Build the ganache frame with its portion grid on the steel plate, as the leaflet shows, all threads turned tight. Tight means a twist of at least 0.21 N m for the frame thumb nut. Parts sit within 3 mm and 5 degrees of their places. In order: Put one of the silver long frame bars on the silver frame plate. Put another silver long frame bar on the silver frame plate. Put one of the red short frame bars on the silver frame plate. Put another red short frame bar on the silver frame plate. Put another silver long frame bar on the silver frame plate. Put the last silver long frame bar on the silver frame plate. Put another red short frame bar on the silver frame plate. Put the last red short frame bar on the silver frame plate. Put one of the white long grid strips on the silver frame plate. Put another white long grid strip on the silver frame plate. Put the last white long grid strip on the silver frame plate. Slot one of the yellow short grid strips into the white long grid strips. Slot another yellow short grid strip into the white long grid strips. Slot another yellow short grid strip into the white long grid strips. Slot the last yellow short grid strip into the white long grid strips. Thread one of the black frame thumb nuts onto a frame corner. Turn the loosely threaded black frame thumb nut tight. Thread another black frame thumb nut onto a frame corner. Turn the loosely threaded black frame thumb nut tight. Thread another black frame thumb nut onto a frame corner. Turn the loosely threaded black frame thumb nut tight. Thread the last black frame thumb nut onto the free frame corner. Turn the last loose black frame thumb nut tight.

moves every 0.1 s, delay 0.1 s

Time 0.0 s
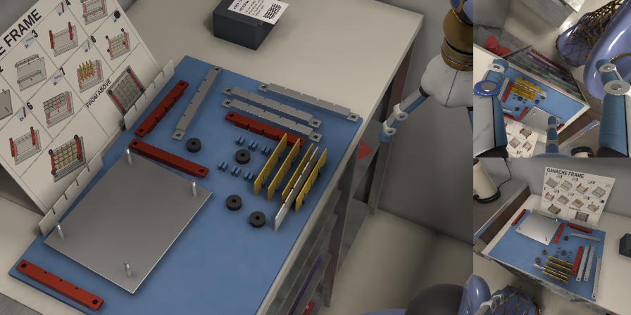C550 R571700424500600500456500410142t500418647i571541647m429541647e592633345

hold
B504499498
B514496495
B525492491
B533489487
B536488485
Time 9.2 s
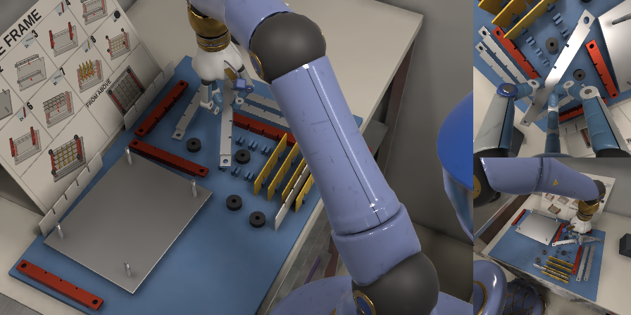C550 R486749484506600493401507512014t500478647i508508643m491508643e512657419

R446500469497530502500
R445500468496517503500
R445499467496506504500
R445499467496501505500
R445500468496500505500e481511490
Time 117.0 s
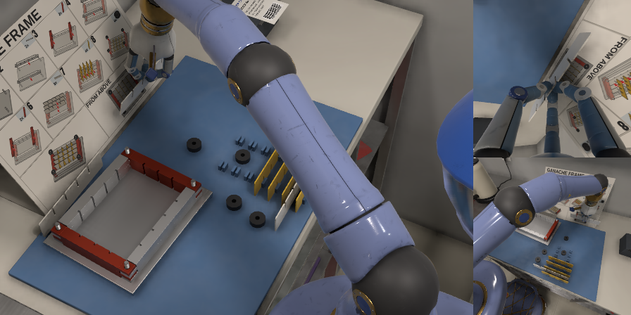C550 R450749508476596513416472546000t500491646i506504646m495504647e506677430

R492479456498501496500
R491490445497501495500
R491496439496501494500e489467462
R491499439496502493500e489474462
R490499439497502493500
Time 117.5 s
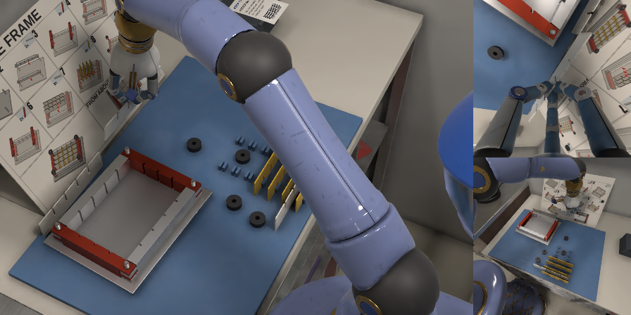C550 R445743480484598509415482549000t500491646i506504646m495504647e502658412

R490500439496502493500
R490500438496502494500
R491501440497502494500
R492504446497501494500
R492509454497501495500
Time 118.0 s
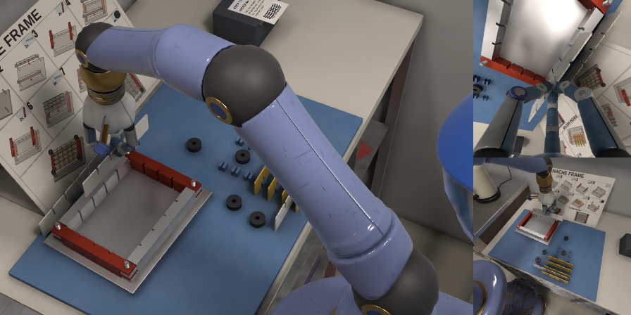C550 R440744449495600505415493552000t500491646i506504646m495504647e499650396

R495514470498501496500
R498516485
R499511495
hold
hold
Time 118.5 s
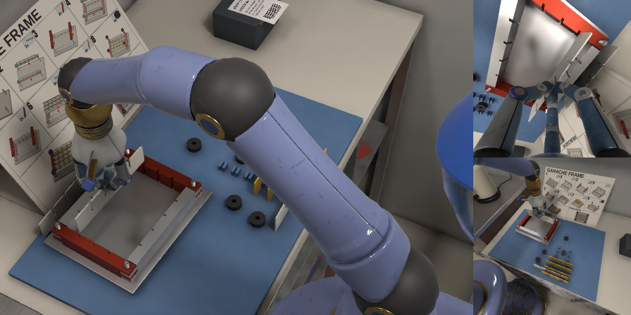C550 R438750440498600503415497553000t500491646i506504646m495504647e496651393

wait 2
R500502500499499500500
R500504499
R500505500
R500505500
R500505500
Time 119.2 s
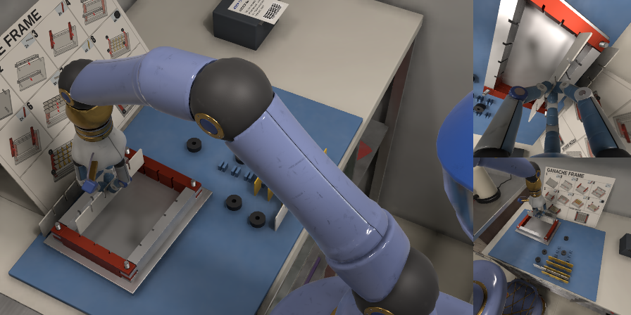C550 R438752440498600502415497553000t500491646i506504646m495504647e495652394

R500505500
R501505500
R501505500
R500505500
R500504500
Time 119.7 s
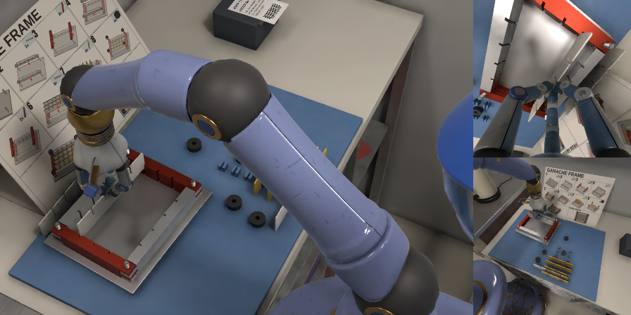C550 R438755440498600502415498553000t500491646i506504646m495504647e494653394

R500504500
R500505500
R500505500
R500505500
R500505500
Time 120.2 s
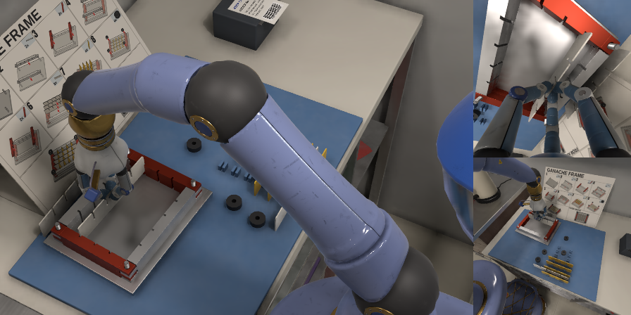C550 R438757440498600502415497553000t500491646i506504646m495504647e494653395

R500505500
R500504500
R500504500
hold
hold
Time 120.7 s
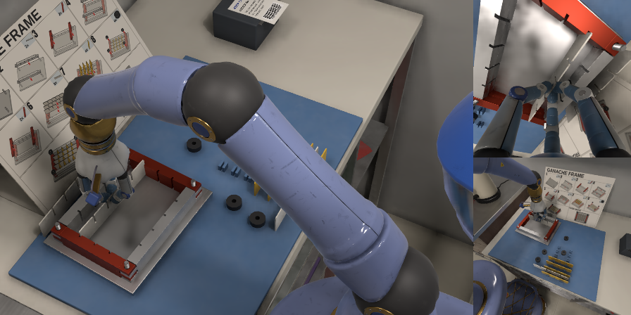C550 R438760440498600502415497553000t500491646i506504646m495504647e493655395

hold
Rt500506497i494496496m507496496
Rt500499500i499500500m501500500
Ri501500500m499500500
Rt500499500i501500500m498500500
Rt500499499i502501499m498501499
Rt500498499i502501499m498501499
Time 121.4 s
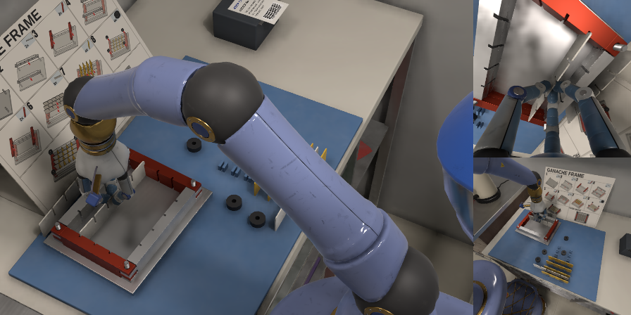C550 R438760440498600502415497553004t500489647i508505647m493505647e493655395

Rt500493500i507504500m492504500
Ri506503500
Rt500497500
Ri502501501m498501500
hold
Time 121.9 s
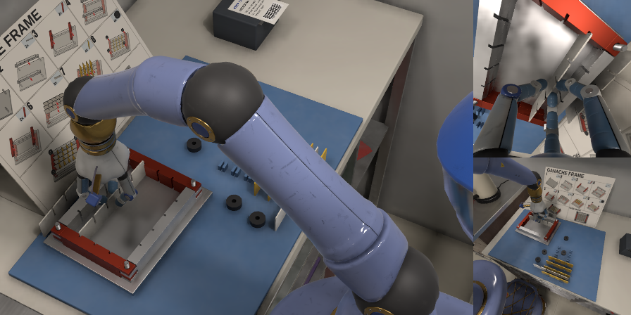C550 R438760440498600502415497553017t500482647i514508646m486509647e493655395

hold
R500497500
R500494500
R500488500
R499481500
R489478504500499499500
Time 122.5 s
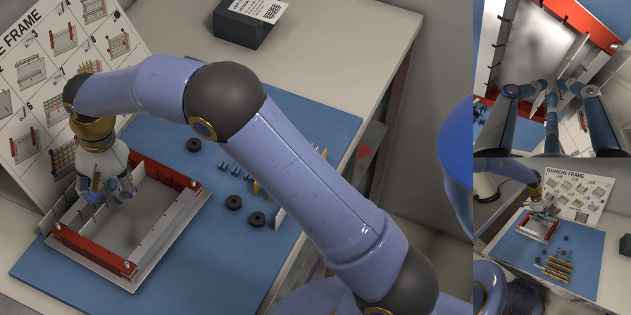C550 R438756440498600502415497553018t500483646i515509647m485509647e494653394

R472478510499498499500
R460487515498497499500i500499500m500499500
R455499517499496499500
R463510513499496500500
R478517507
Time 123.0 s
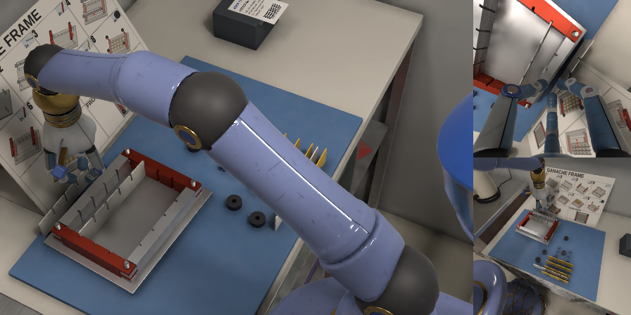C550 R424749446500600500413500549018t500483646i515508647m485508647e487664399

R492515503
R498509501
hold
R500500500500500500500
hold
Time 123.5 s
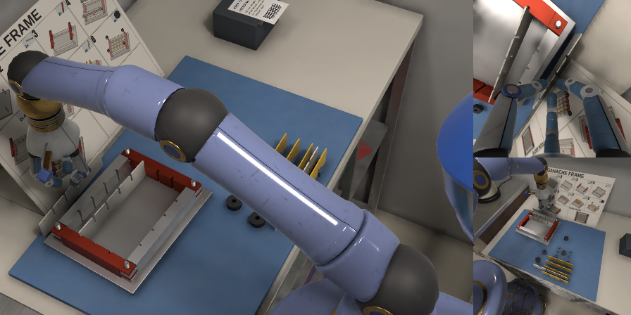C550 R418754447500600499412500547017t500483646i515508647m485508647e483672402

hold
R500506500
R500513500501500500500
R500516500
R501515500
R500510500
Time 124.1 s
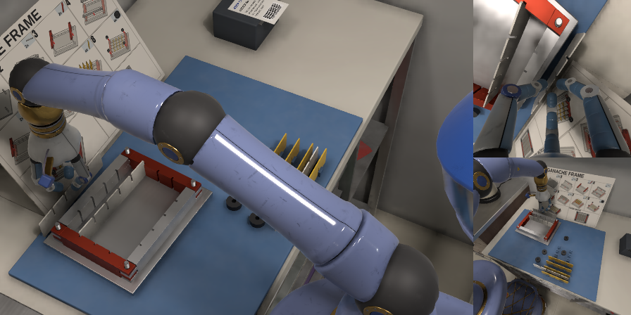C550 R418760447500600500412500547017t500483646i515508647m485508647e482674402

R500506500t500502500i497498500m503499500
Rt500504500i495497500m504498500
Ri495497500m505498500
Rt500504501i495497500m505497500
Rt500504501i494497500m505497500
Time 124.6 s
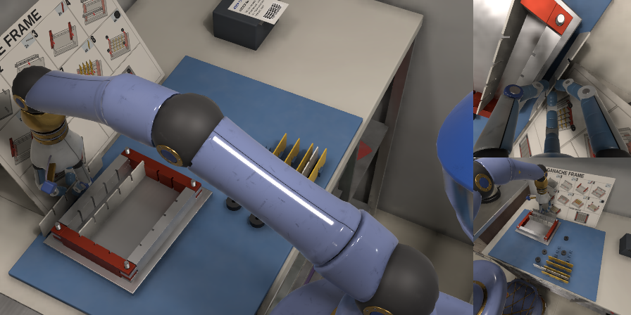C550 R418762447500600500412500547009t500487646i510506647m489506647e481675403

Rt500505500i494497499m505497500
Rt500501499i498499499m505497499
Rt500504498i495497497m504497497
Rt500508496i491494494m509495494
Rt500512494i485491491m513492491
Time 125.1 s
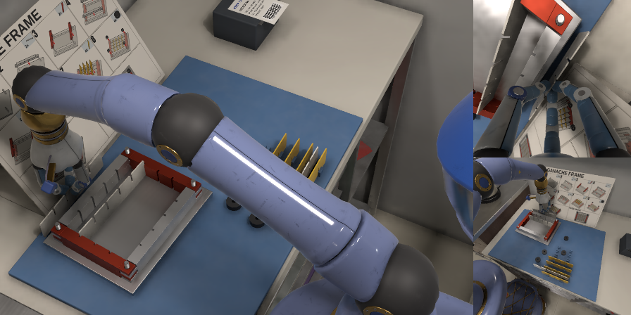C550 R418762447500600500412500547001t500489647i507504647m493504647e481675403

R500498500t500512494i486491490m513492491
R500489500i486492490
R501477500
R506463498i486492491
R514456495500501500500
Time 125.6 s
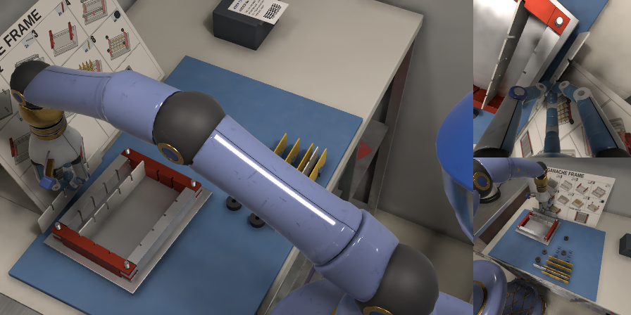C550 R418756447500600500412499547000t500490647i505504646m494504646e483670401

R532465487500503500500
R549481480499504500500
R555495477499504499500
R550504479499504499500
R533513485
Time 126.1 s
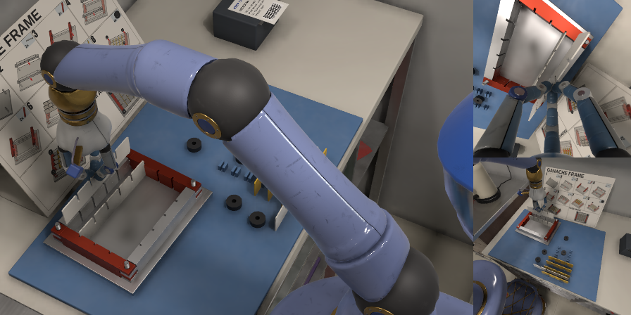C550 R439744439499600501415499552000t500490647i506504646m494504646e499648392

R517517492
R506513497
hold
hold
hold
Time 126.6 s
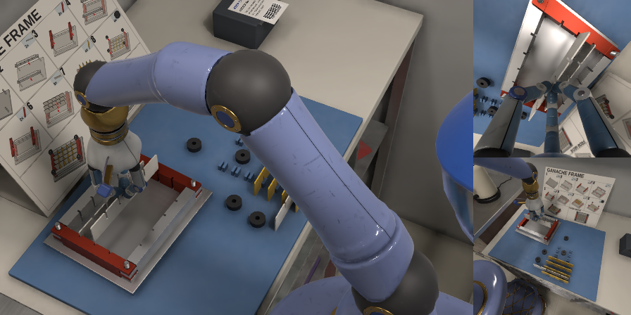C550 R445750436499600500415500553000t500490647i506504646m494504646e501647392

hold
R499502500499500498500
R498504501498500497500
R498505501
R500505500
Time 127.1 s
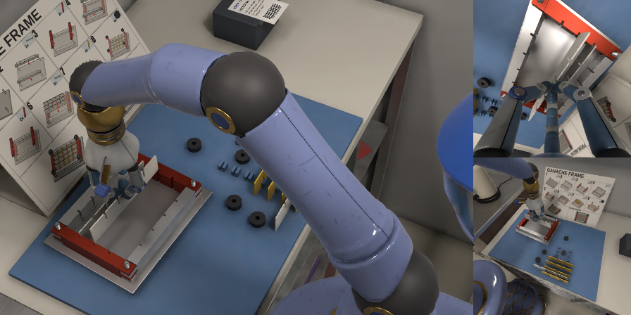C550 R445751436502600498415503553000t500490647i506504646m494504646e499648392

R500504500
R500505500
R500505500
R500505500
R500505500
